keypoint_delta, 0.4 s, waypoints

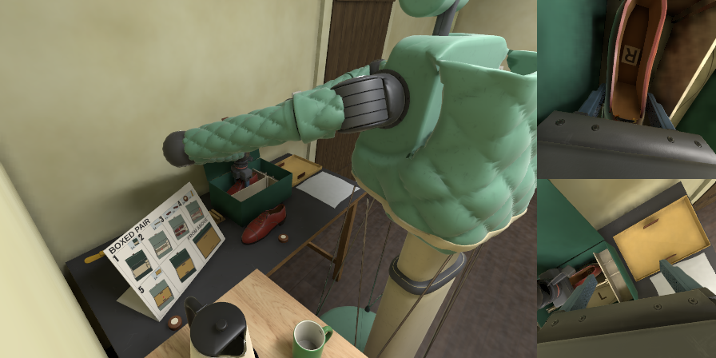R 70 622 1377, -20 92 33, 86 0 51, 110. L -126 841 1250, 0 100 0, 72 0 -69, 66. Base. Camera 1707, 1 53 85, 100 -1 0

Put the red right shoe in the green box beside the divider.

R499499500502502499502502499 L500523499488500512511499490 B500501500
